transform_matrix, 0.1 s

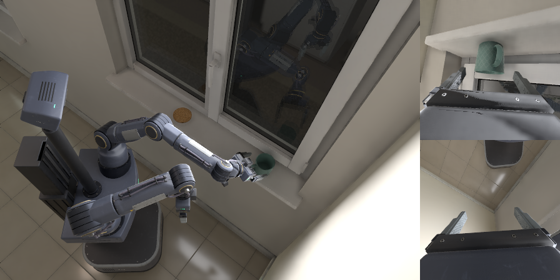R 419 -203 1197, 0 0 -100, 0 100 0, 110. L 729 11 1091, 74 39 -55, -47 88 -1, 110. Camera 453 -619 2298, 5 53 -84, 100 -3 5
right matrix: -1.000 0.000 -0.002 0.419 0.000 1.000 0.001 -0.203 0.002 0.001 -1.000 1.197; gripper: 0.110
left matrix: -0.480 -0.470 0.741 0.729 -0.260 0.883 0.391 0.011 -0.838 -0.005 -0.546 1.091; gripper: 0.110

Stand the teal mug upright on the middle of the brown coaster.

right matrix: -1.000 0.000 -0.002 0.420 0.000 1.000 0.001 -0.203 0.002 0.001 -1.000 1.196
left matrix: -0.479 -0.470 0.741 0.751 -0.261 0.883 0.391 0.021 -0.838 -0.007 -0.546 1.077
